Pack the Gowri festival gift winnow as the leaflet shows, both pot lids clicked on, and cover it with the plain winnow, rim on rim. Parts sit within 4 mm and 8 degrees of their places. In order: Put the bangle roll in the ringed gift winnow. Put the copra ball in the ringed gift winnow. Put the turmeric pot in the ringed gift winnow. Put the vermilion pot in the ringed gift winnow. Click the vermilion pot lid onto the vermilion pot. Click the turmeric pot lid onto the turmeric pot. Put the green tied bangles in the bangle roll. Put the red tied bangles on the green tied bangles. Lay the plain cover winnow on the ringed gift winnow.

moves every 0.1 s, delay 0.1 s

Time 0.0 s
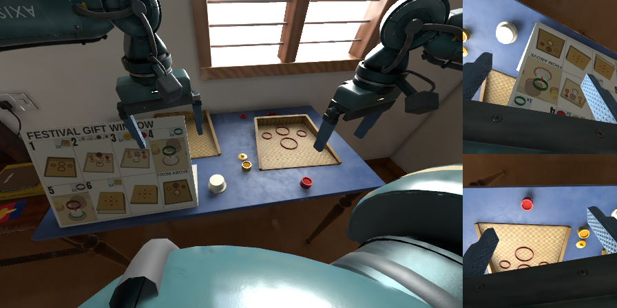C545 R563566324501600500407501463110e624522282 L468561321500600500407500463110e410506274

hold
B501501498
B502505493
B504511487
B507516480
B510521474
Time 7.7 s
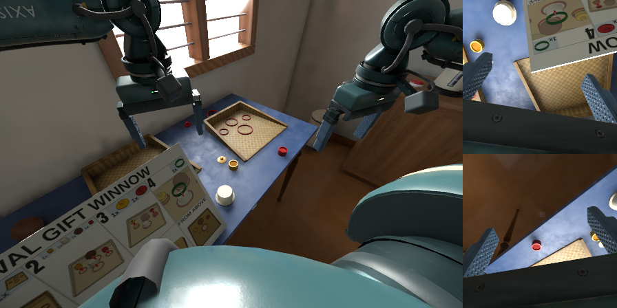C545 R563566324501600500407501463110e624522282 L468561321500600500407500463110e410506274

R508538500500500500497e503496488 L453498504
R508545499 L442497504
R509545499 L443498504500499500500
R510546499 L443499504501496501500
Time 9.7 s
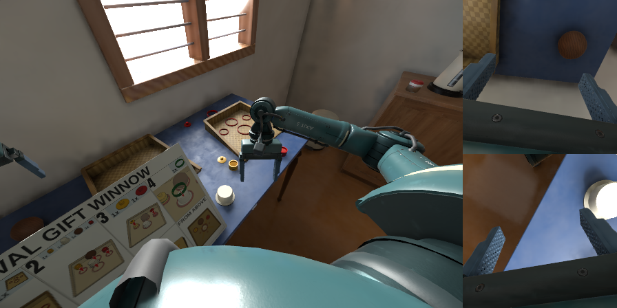C545 R520613331501594465400501499093e587567319 L366591305491599509428500431102e370529226

R454501507492509501497e460499516 L469544485502493502497
R458508507492509502500e464503510 L478549489502494501500
R464516506492509502500 L487549493501496501500
R479513503 L494531497
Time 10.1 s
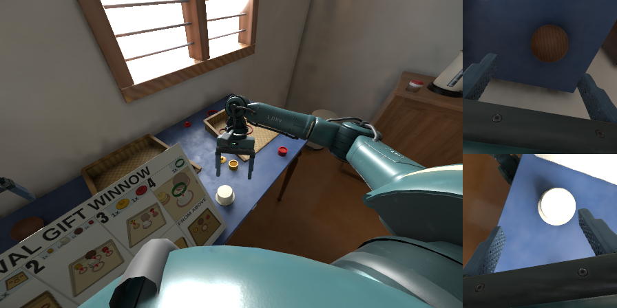C545 R501614334495589454401501512090e571567326 L353610299488599511435500424099e369536221

R493505501 L499511500
hold
hold
hold
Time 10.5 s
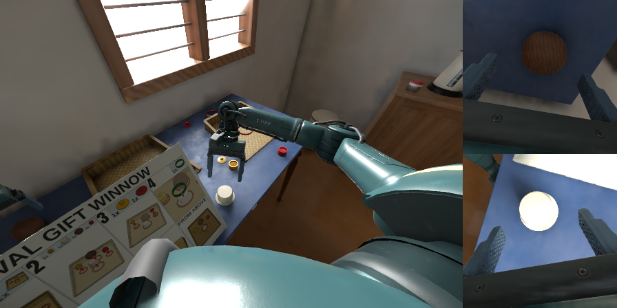C545 R496617335492587451401500517090e565569326 L352618298487599511436500423099e369538222

hold
hold
R502510494 L497510498
R503520489500500500482 L495521496500500500486
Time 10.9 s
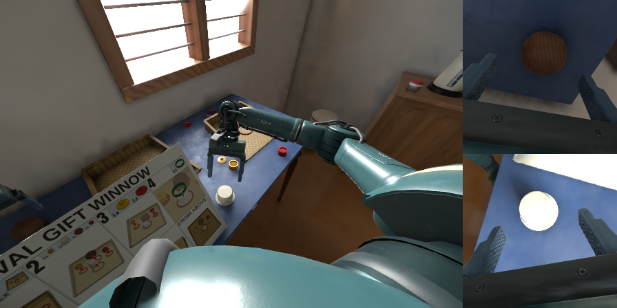C545 R496617335492587451401500517090e566569326 L352618298487598511436500423099e369538222

R502525487 L495527498
R499523488 L497525502
R498519489 L498520503
R498513492500501500478 L498514502
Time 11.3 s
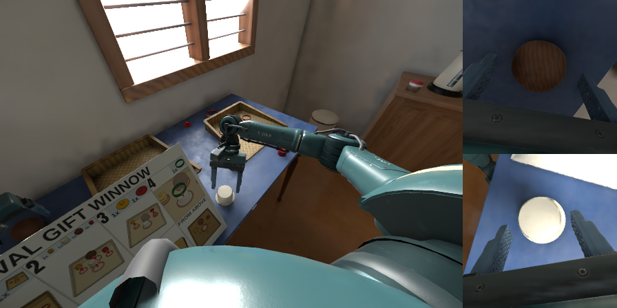C545 R496627330492587451401500517072e568573323 L350629297487599511436500423098e369542224

R499507496 L499508501501500500466e500500506
R500504498500500500500 L499504500
hold
R500501500500500500497
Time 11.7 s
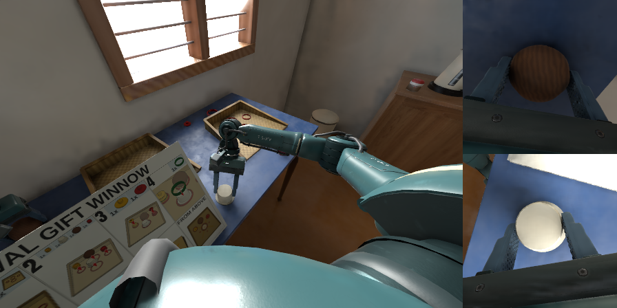C545 R496629328491587451401500517053e568575323 L349631298487598512436500423066e370541226

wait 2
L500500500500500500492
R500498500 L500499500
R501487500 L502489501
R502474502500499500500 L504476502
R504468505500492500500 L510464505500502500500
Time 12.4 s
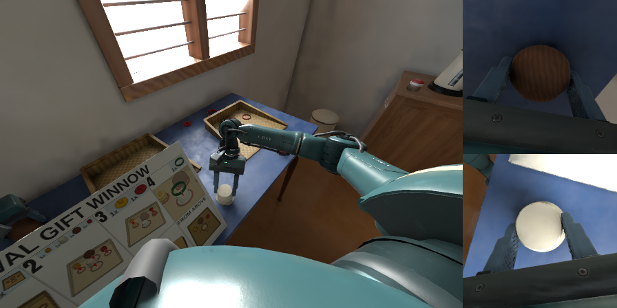C545 R496627328492587451402500517052e568574323 L350629298487598511436500423065e370540226

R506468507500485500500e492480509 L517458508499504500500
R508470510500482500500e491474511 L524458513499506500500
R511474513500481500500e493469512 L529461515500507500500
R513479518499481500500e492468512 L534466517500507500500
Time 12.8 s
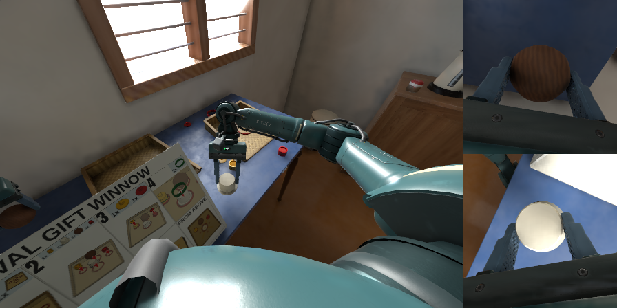C545 R498615331500587451400500500052e566567327 L356614301487598512432500427065e369535224

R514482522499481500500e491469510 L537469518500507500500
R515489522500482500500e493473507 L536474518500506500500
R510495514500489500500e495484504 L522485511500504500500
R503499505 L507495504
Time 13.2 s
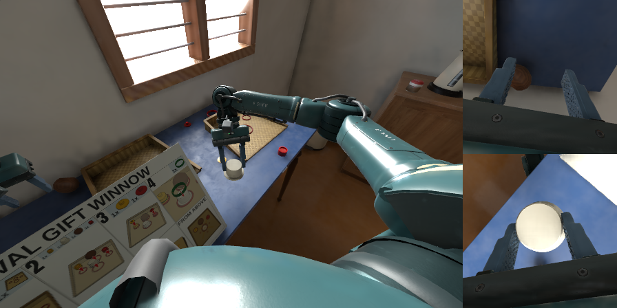C545 R505607340514586452404500472052e563554331 L371600309488598514425500434057e371530228

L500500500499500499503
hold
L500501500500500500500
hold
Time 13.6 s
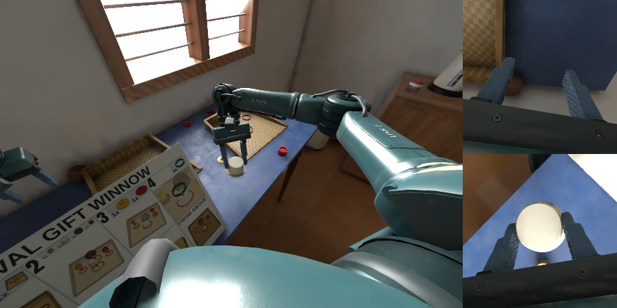C545 R505607341516586452405500469052e562553331 L373599310489599513424500435060e371530230

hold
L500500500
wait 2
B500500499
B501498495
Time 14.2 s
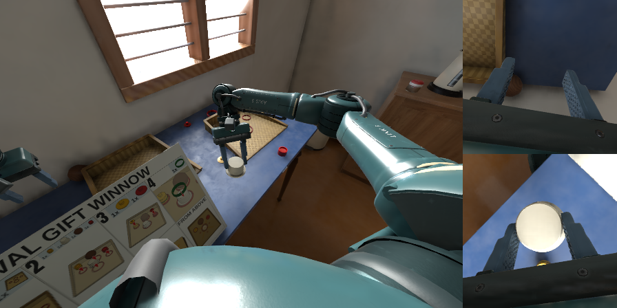C545 R505607341516586452405500469052e562553331 L373599310489598513424500435060e371530230

B502497490
B503496488
B503497490
B501498495
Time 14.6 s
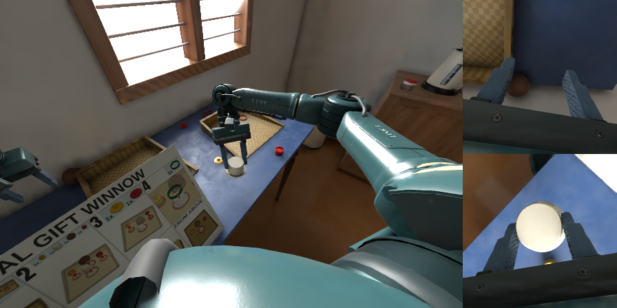C545 R505607341516586452405500469052e562553331 L373599310489598513424500435060e371530230

hold
hold
hold
hold
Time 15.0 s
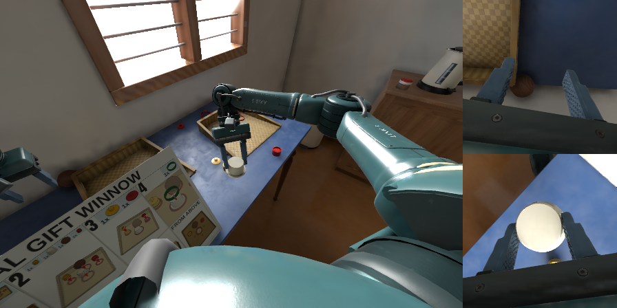C545 R505607341516586452405500469052e562553331 L373599310489598513424500435060e371530230

hold
hold
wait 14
L493506517503495504508
L487512534506491507517
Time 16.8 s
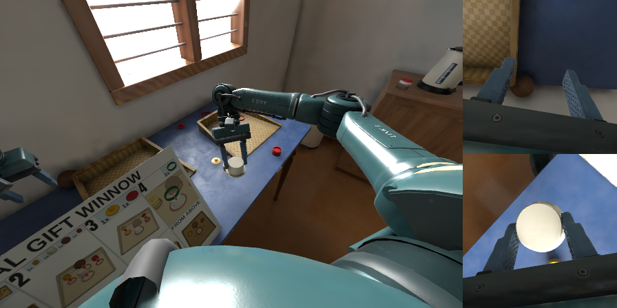C545 R505607341516586452405500469052e562553332 L372600313486598514426499433064e371530232

L484515541507489509500
L483515541508489509512
L483516540509488509500
L482518538509488509509
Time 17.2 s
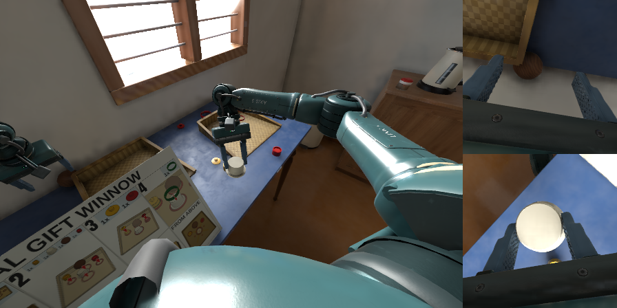C545 R505607341516586452405500469052e562553331 L366606328473594520436498423085e375532243

L480522534508489510500
L480524529507490509500
L487516517505493506500
hold
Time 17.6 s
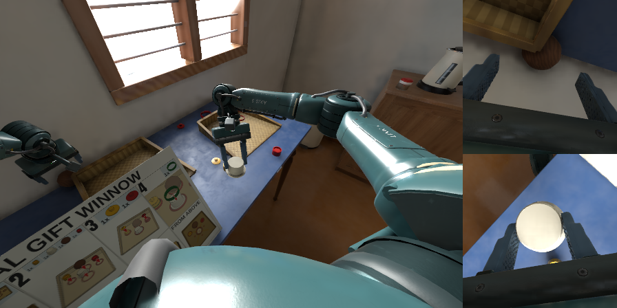C545 R505607341516586452405500469052e562553331 L358615340458587524449499414094e381539256

L499499501
hold
L499501500500500500494
L495507499
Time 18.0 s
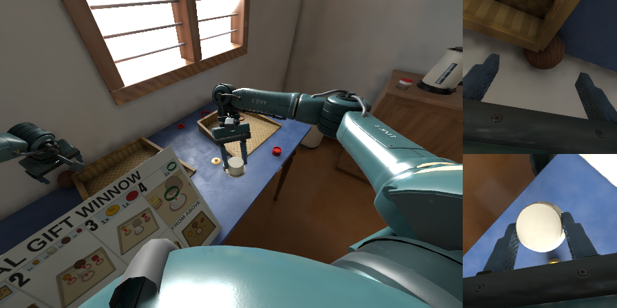C545 R505607341516586452405500469052e562553331 L357615341456587525450500413094e382540258

L491513498500500500496
L490518501
L489520505501500500497
L490522507
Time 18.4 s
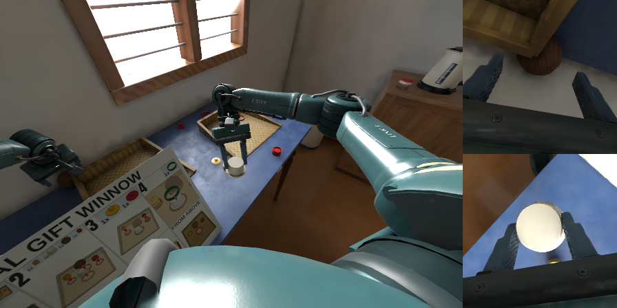C545 R505607341516586452405500469052e562553331 L353621341457587525450500413083e383543258

L489522507
L491518506
L493514504500500500476
L496508502
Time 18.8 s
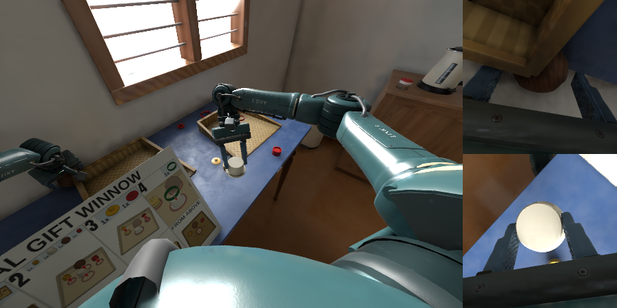C545 R505607341516586452405500469052e562553331 L349630344457587525450500413079e387550263

L498504502
hold
hold
L500501500500500500492
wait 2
L499500499
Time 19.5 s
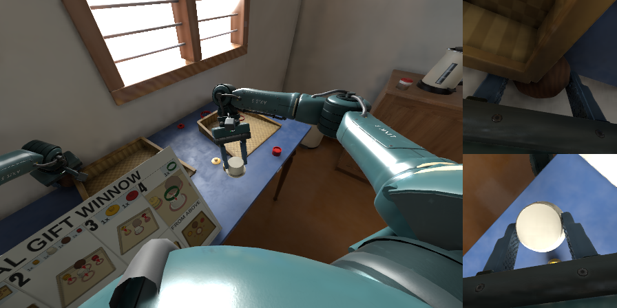C545 R505607341516586452405500469052e562553331 L348631344457587525450500413065e389552264

L497499495
L494496490
L492494488
L493491488
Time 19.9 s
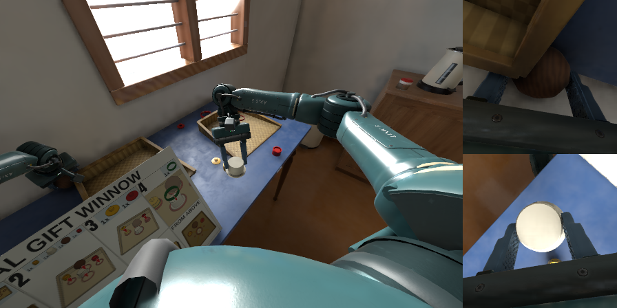C545 R505607341516586452405500469052e562553331 L347630341457587525450500413065e387551262

L497482488
L502470488e485475482
Re500500500 L509460489500501500500e486470481
L516456490500502500500
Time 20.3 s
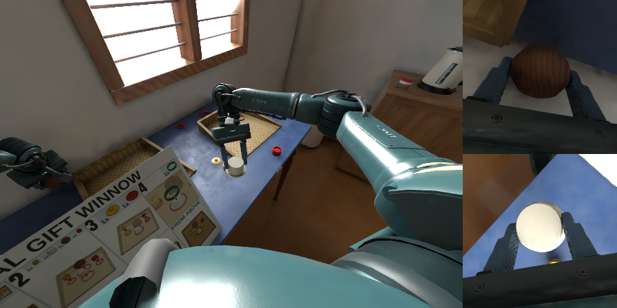C545 R505607341516586452405500469052e562553331 L346621336457586525450500413065e381544256

L526459491499507500500
L534465492499511500500
L541471492500513500500
L545476493500513500500
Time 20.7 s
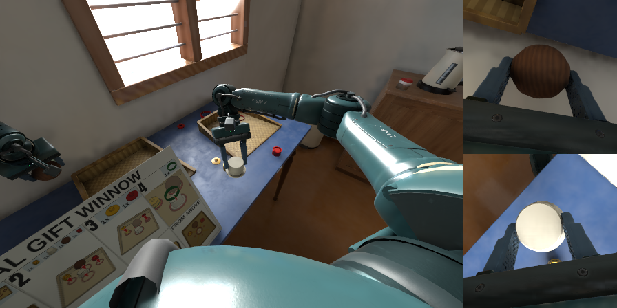C545 R505607341516586452405500469052e562553331 L358604333460586530441500420065e376533247

L548480493500513500500
L549481494499514500500
L549481493499514500500
L545483493500513500500e501488497
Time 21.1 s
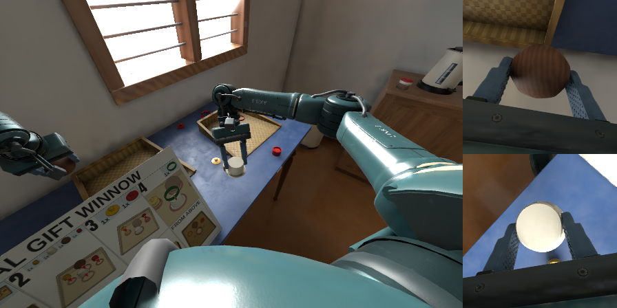C545 R505607341516586452405500469052e562553331 L378596330466586537426500433065e374529241

L528489496500508500500
L511496499
hold
hold
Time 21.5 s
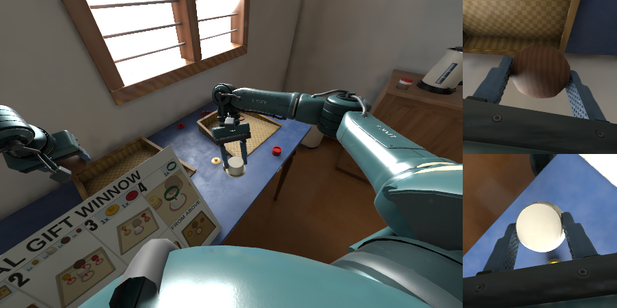C545 R505607341516586452405500469052e562553331 L388592329470586540420500440065e375525240

hold
L500500500 B500499501
B501497502
B503494503
B504491504
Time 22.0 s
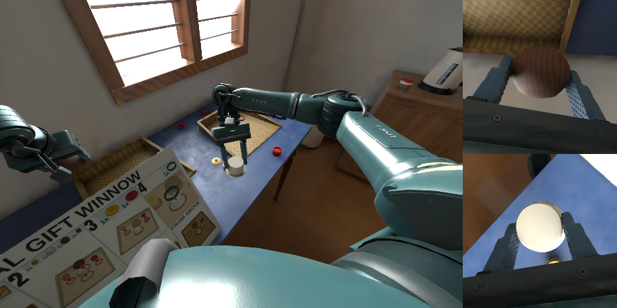C545 R505607341516586452405500469052e562553331 L388592329470586540420500440065e375525241

B504488505
B505486507
B506484508
B507482509
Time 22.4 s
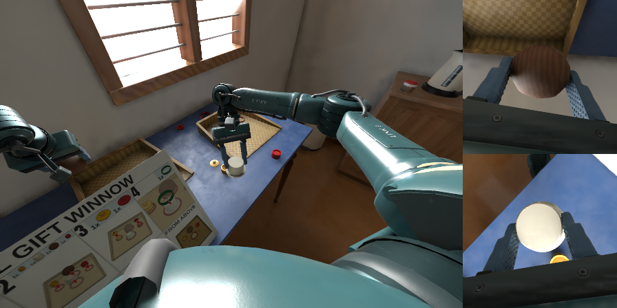C545 R505607341516586452405500469052e562553331 L388592329470586540420500440065e374525240

B508479510
B509477512
B509475513
B510473514
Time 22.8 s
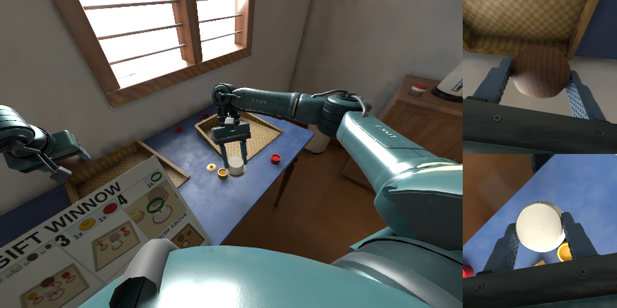C545 R505607341516586452405500469052e562553330 L388592329470586540420500440065e374525240

B511471514
B512470515
B513468516
B513467517
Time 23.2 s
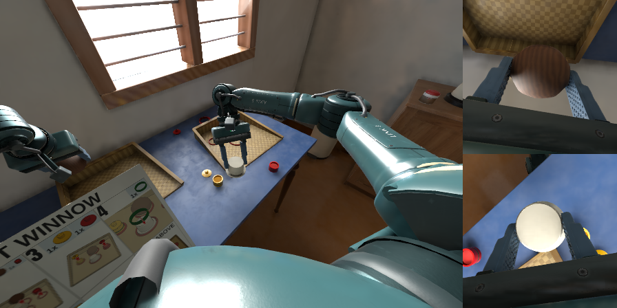C545 R505607341516586452405500469052e561553330 L388592329470586540420500440065e374525240

B513465518
B514464518
B515462519
B515462519
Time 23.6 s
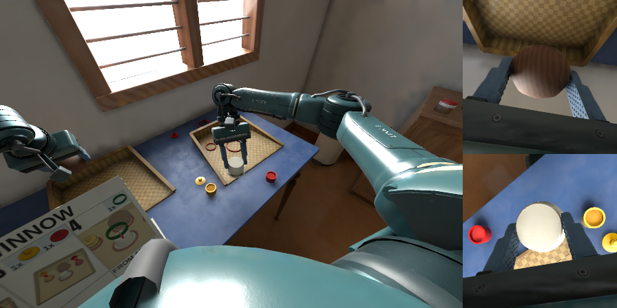C545 R505607341516586452405500469052e561553330 L388592329470586540420500440065e373525240

B515461520
B515460520
B516460520
B516460520
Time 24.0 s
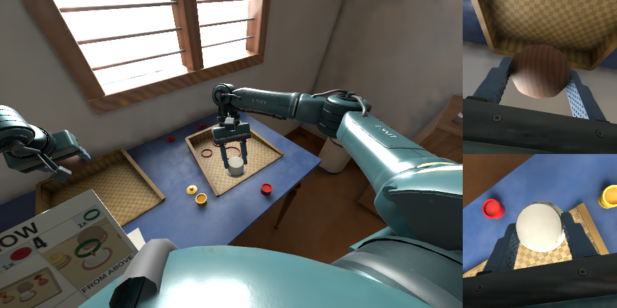C545 R505607341516586452405500469052e561553329 L388592329470586540420500440065e373525240

B516460521
B516459521
B516459520
B516460520
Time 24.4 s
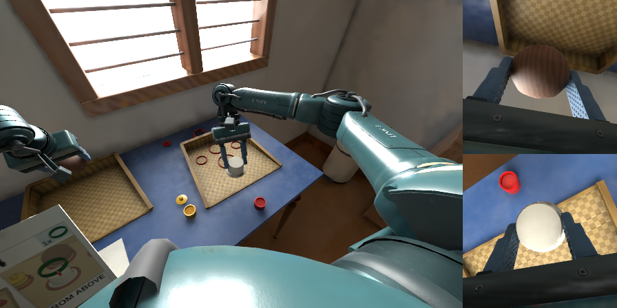C545 R505607341516586452405500469052e561553329 L388592329470586540420500440065e373525240

B515461520
B515461520
B515461519
B515463519
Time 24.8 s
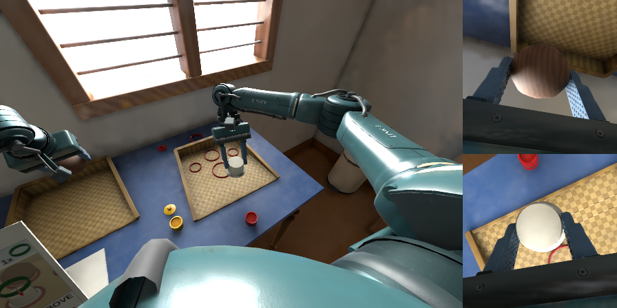C545 R505607341516586452405500469052e561553329 L388592329470586540420500440065e373525240

B514464518
B513465518
B513466517
B513468516
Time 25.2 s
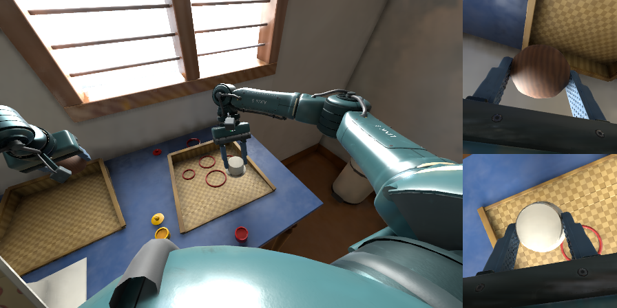C545 R505607341516586452405500469052e561553330 L388592329470586540420500440065e373525240

B512470515
B511472515
B510473514
B509475512
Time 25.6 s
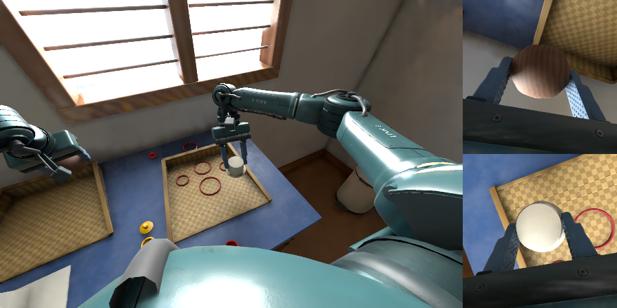C545 R505607341516586452405500469052e561553330 L388592329470586540420500440065e374525240

B509477511
B508480510
B507482509
B506484508
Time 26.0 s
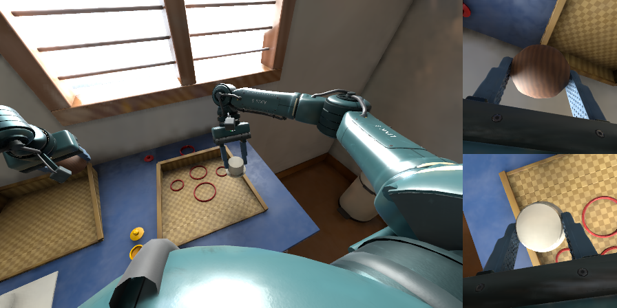C545 R505607341516586452405500469052e562553330 L388592329470586540420500440065e374525240

B505486507
B504489506
B503492504
B502494503
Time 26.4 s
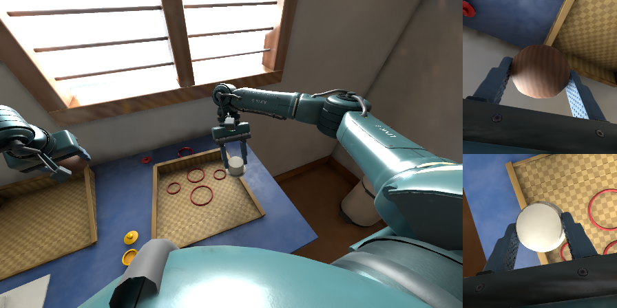C545 R505607341516586452405500469052e562553331 L388592329470586540420500440065e374525240

hold
hold
hold
hold
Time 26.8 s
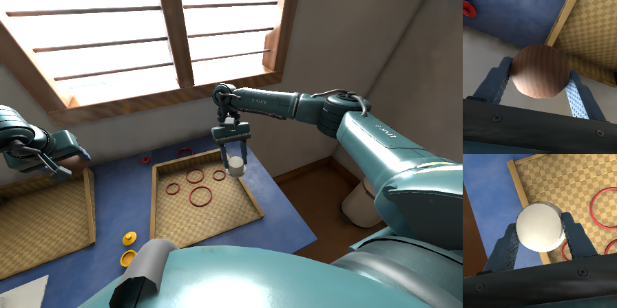C545 R505607341516586452405500469052e562553331 L388592329470586540420500440065e375525241

hold
R484504493500498500500e487495502
R467508487500497500500e472496503
R459510484500496500500
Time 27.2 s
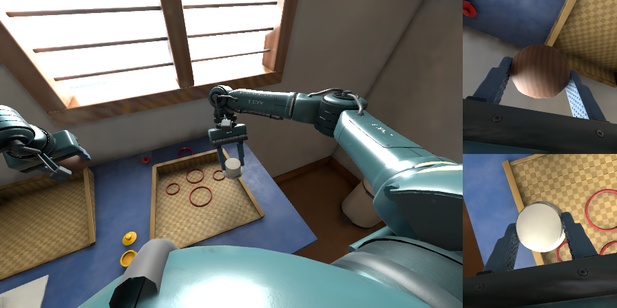C545 R501608339517586452405500468052e560552332 L388592329470586540420499440065e375525241

R460512484500496500500
R462514484500496500500
R463516485500496501500
R466521486500496501500
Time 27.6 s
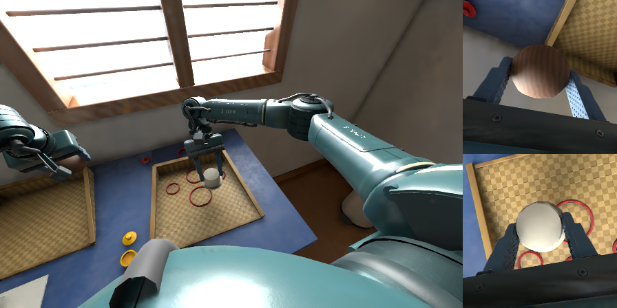C545 R484613332520586453407500462052e544554331 L388591329470586540420500440065e375525241

R472525488500497500500
R484517493
R495506498
R500500500501500501500
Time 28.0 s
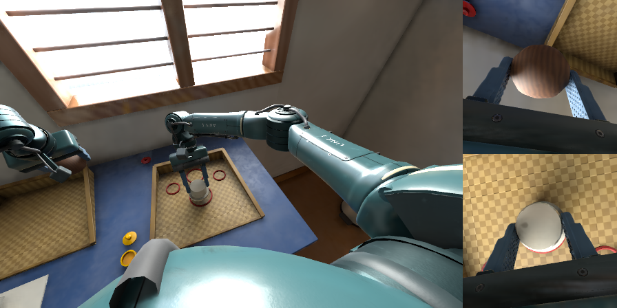C545 R475621328521586454409501459052e532559328 L388592329470586540420500440065e375525240

R500500500
hold
R500501501
R501506502
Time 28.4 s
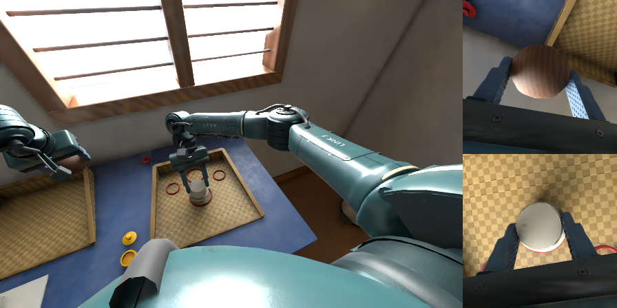C545 R475621328521587455409500459052e532559328 L388592329470586540420500440065e375525241

R502512502
R501514501
R501513500
R500510500
